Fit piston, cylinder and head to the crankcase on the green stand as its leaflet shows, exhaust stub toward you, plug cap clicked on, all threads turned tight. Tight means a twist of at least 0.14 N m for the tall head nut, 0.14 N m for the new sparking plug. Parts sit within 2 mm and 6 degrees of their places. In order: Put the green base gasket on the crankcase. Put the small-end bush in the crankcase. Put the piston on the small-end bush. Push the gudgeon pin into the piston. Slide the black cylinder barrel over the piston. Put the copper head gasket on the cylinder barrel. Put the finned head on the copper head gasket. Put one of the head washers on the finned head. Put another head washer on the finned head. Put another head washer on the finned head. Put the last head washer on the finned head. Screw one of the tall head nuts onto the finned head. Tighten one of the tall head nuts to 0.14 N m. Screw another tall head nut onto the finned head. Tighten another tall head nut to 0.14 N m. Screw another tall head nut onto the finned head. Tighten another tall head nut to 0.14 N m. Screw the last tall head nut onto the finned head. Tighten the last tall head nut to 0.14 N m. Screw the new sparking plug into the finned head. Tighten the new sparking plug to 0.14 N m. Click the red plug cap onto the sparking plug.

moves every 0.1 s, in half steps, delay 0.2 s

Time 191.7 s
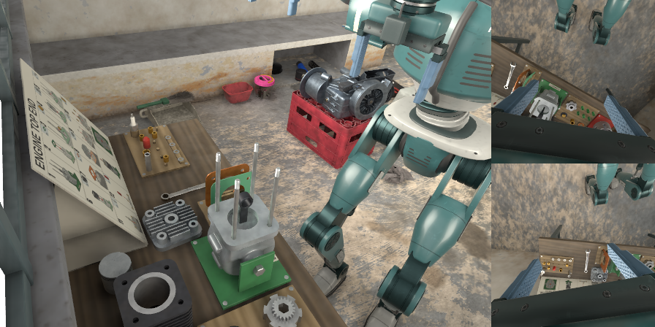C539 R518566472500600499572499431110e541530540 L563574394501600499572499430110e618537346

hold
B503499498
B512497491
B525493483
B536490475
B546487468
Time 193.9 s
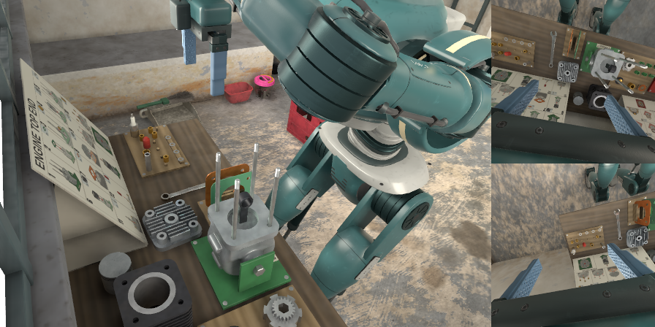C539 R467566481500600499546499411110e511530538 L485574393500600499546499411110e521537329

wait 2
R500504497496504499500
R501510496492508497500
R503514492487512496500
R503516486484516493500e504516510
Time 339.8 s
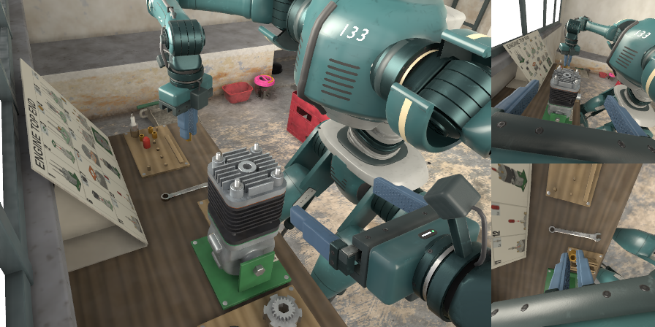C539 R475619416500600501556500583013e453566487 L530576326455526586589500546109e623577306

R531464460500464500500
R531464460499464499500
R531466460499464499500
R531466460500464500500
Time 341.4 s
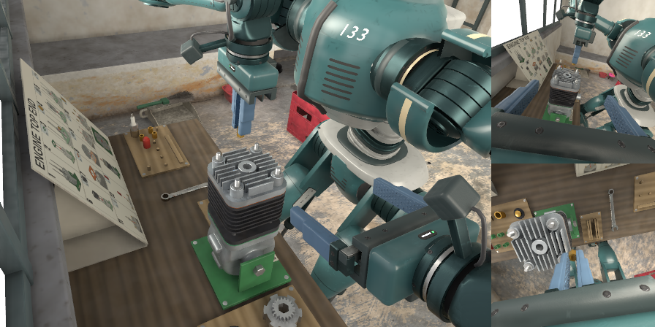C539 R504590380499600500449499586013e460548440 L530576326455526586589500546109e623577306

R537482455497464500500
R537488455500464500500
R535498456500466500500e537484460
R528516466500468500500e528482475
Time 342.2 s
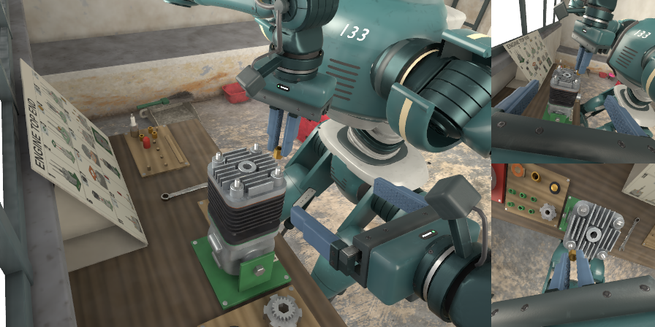C539 R518588362499600499413500549013e473543422 L530576326455526586589500546109e623576306

hold
R500510500
R501522501
R501524501
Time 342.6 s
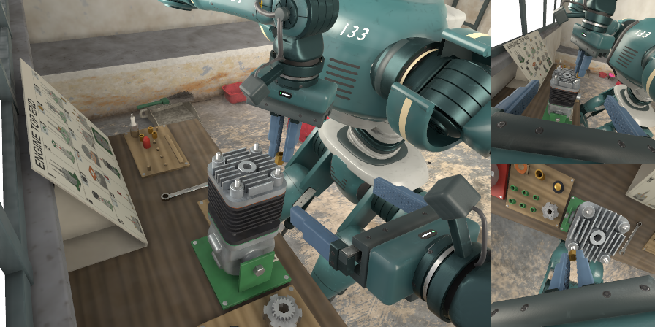C539 R519589362499600499411500546013e473543422 L530576326455526586589500546109e623576306

R500520500
R500512500
hold
hold
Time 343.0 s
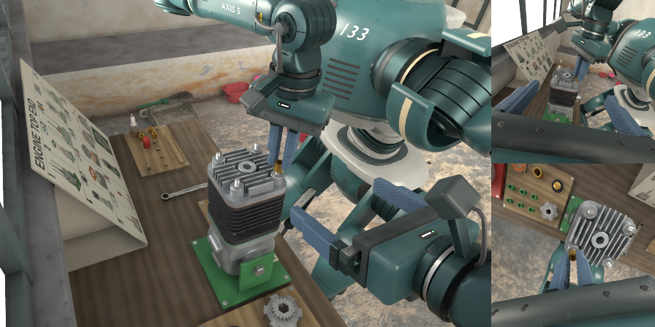C539 R519593362499600499411500546013e473546422 L530576326455526586589500546109e623576306

R500504500499542499500
R500504500499586499500e503486503
R500504500499602499500
R500504500499602499500
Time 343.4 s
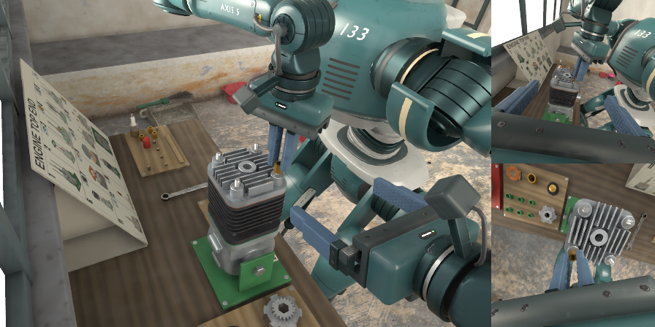C539 R519594362500600498424501565013e472546422 L530576326455526586589500546109e623576306

R500504500499602499500e504478504
R500504500500602500500
R500504500500604500500
R501504501499602499500e506478506
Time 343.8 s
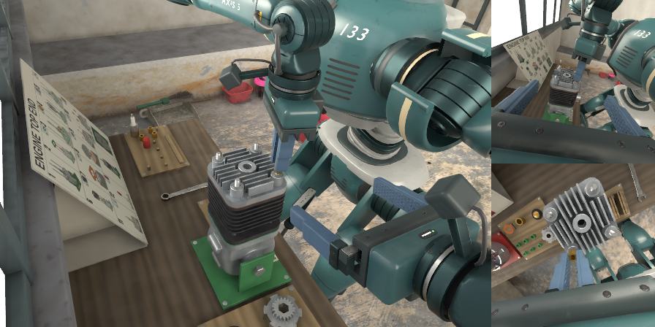C539 R519594361499600498491502600013e473541423 L530576326455526586589500546109e623576306

R501504501499602499500
R501504501499602499500e508476506
R501504501500602497500
R501504501500604497500e511474506
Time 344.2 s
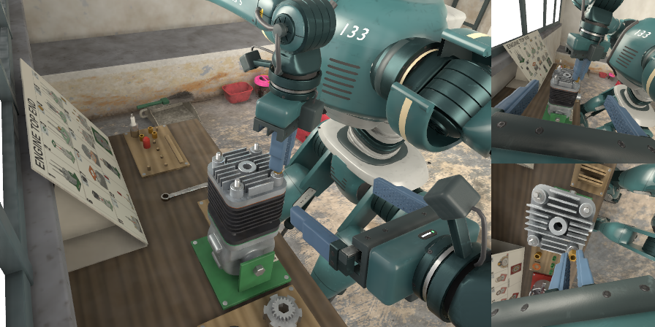C539 R518594361499600498563502577013e475536424 L530576326455526586589500546109e623576306

R501504501500602497500
R501504501499602499500
R501504501500604500500e516472504
R503504503501604499500
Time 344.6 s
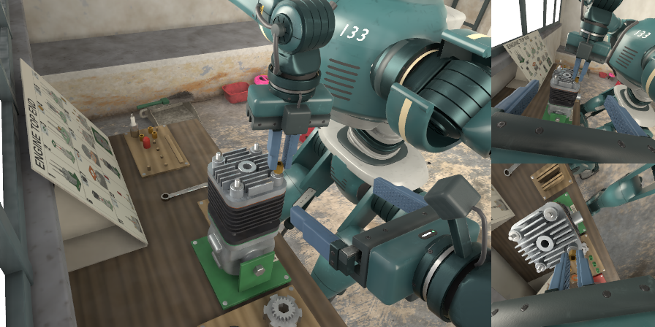C539 R518594361499600498599501511013e477531425 L530576326455526586589500546109e623577306

R503504503500602497500e520468506
R503504503500602497500
R503504503500602497500
R503504503501602499500e527468504
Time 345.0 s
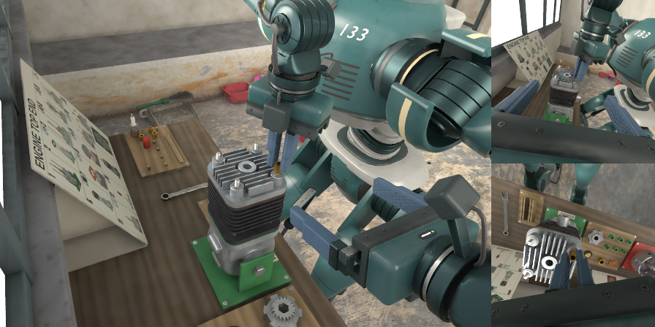C539 R518594361499600498578499437013e481524426 L529576326455526586589500546109e623577306

R503504503500602500500
R503504503500602500500
R503504503500604497500e533470504
R503504503500596497500e520482503
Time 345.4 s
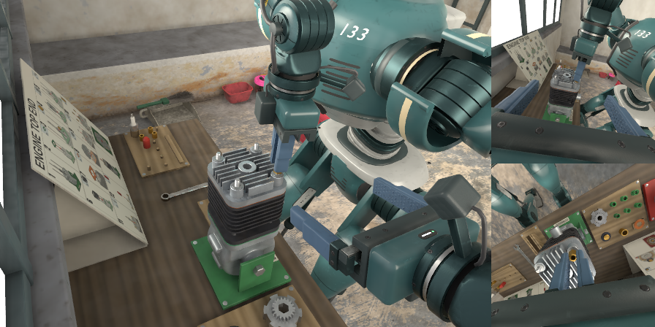C539 R518594361499600498512498401013e486518427 L530576326455526586589500546109e623576306

R503504503500560500500
Re499504499
hold
hold
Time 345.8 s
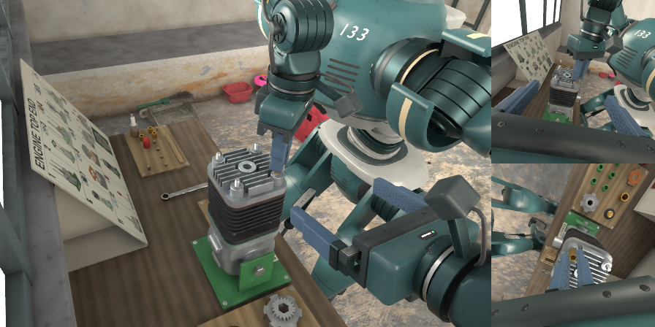C539 R518594361499600498458497409013e491514428 L530576326455526586589500546109e623576306

R503504503501500499510
R503504503501500499509
hold
hold
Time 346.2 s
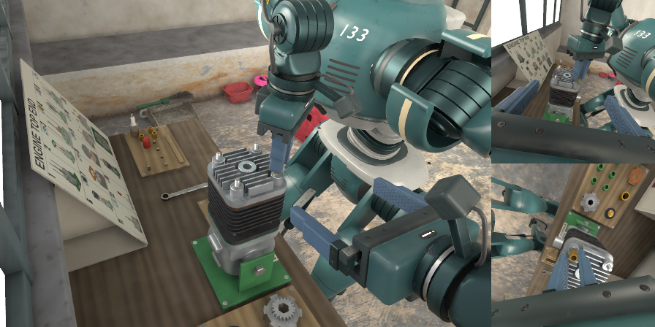C539 R518594362499600498458498409022e490514428 L530576326455526586589500546109e623577306

R500500500500494500500
R500500500500456500500
R500500500500416500500
R499500499500400500500e472528494
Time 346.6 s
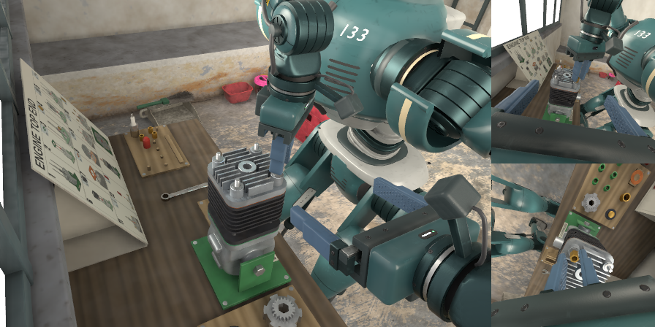C539 R519594362499600498464498407022e490515428 L530576326455526586589500546109e623577306

R499500499500396503500
R500500500500394503500
R500502500501396501500e477532494
R500502500501396501500
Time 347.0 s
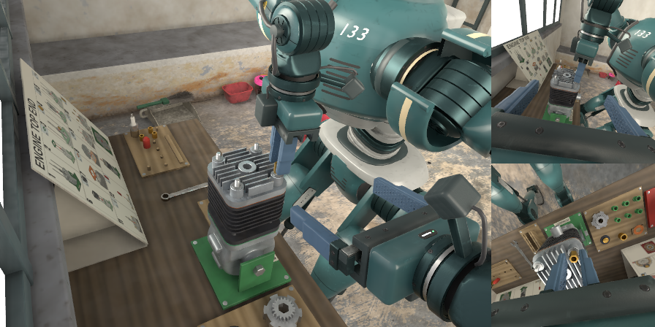C539 R519594362499600498539498408022e483521427 L530576326455526586589500546109e623576306

R501500499500394500500
R500500500501394501500e484528496
R499502499501396501500
R501502499501396501500
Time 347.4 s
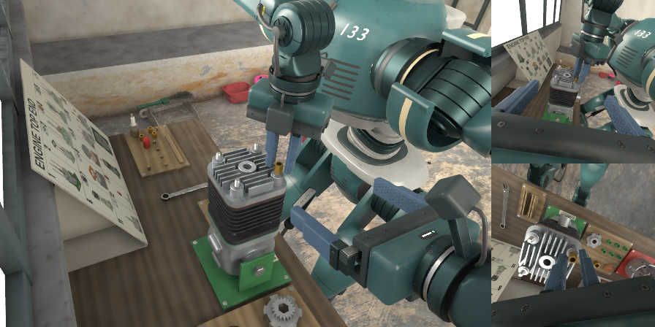C539 R519595362500600498593500464022e478529425 L530576326455526586589500546109e623576306

R500502500501396501500e490522496
R499502501501396501500
R500500500501396501500
R500500500501394501500e493526493
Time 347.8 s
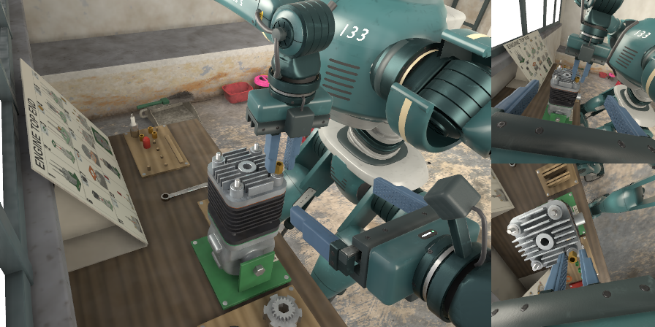C539 R519595362499600498591501542022e476534424 L530576326455526586589500546109e623577306

R500502500500394500500
R500502500500396500500e494518497
R500500500501396501500
R500500500500396503500
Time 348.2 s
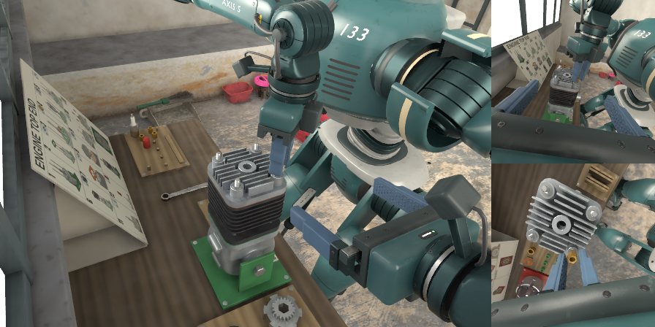C539 R519595362500600498532502595022e473540423 L530576326455526586589500546109e623577306

R500502500501396501500
R499502499501396501500e499516496
R501500499500396500500
R500500500501396501500
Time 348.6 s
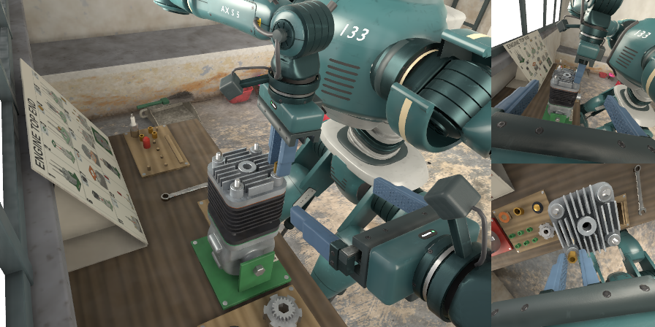C539 R518595362499600498454501589022e473545422 L530576326455526586589500546109e623577306

R500502500501394501500e499514496
R500502500500396500500
R500500500499402501500
R500500500501440501500
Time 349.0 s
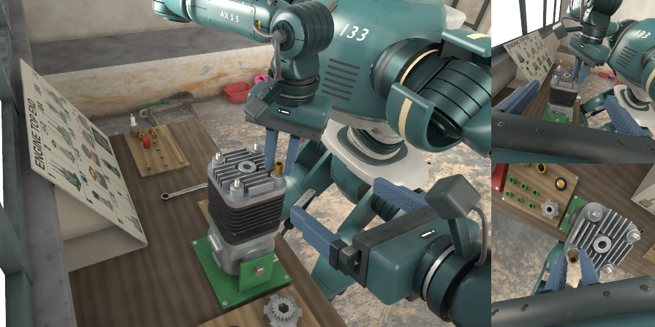C539 R519595361500600498404500528022e472548421 L530576326455526586589500546109e623577306

R500502500501480501500
hold
R500500500
R500500500500500500487
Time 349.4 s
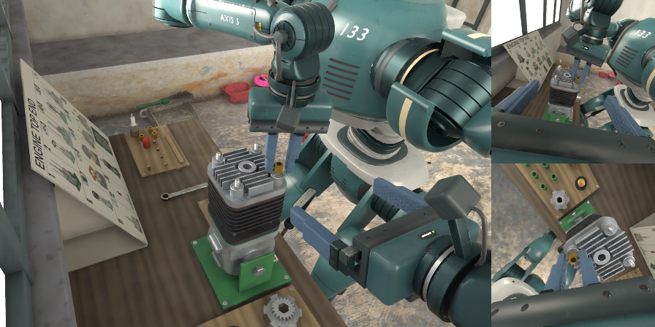C539 R519596362499600498400499491022e472551421 L530576326455526586589500546109e623576306

hold
hold
hold
R500500500500508500500
R500500500499546499500e500490503
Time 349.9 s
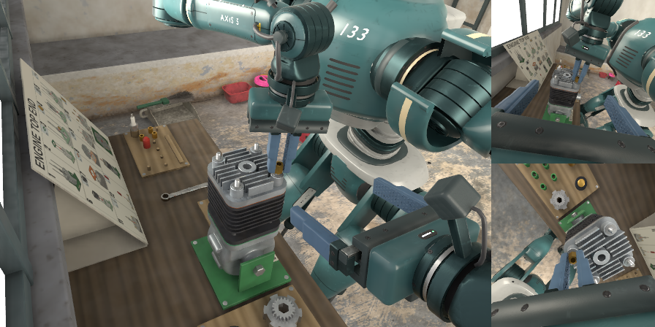C539 R518596362499600498400499491013e472551421 L530576326455526586589500546109e623576306

R500500500499588499500
R500500500499606499500
R501500501499608499500e501482504
R501500501499608499500
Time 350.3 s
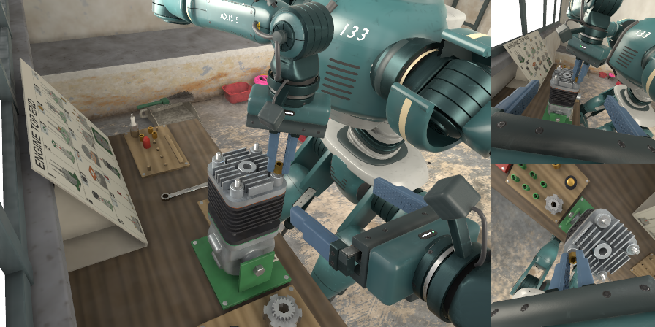C539 R518596362499600498403500526013e472549421 L530576326455526586589500546109e623576306

R501500501499606499500
R501500501499608499500e504478504
R501500501499608499500
R501500501499608499500
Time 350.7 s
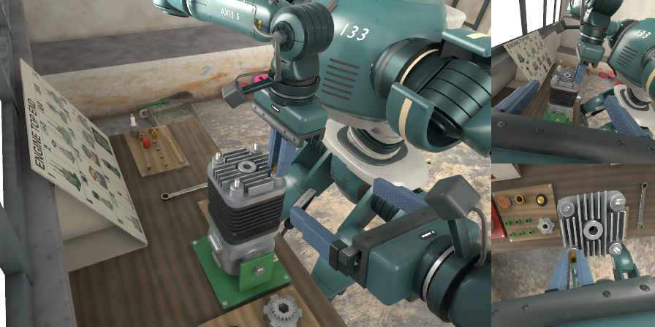C539 R518596362499600498453501589013e472546422 L530576326455526586589500546109e623576306

R501500501499606499500e504480504
R501500501499606499500
R501500501499608499500e506476506
R501500501497608497500
